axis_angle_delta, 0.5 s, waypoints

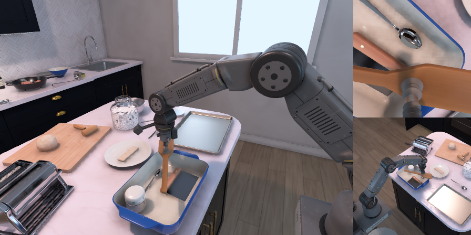R 623 -55 101, 0 0 -100, 80 -60 0, 0. Base. Camera 299 493 542, 41 -81 -43, -90 -44 -2

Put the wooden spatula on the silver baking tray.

rotation: -0.78 -0.57 0.25 0.1
base: -0.1 -3.9 -5.4
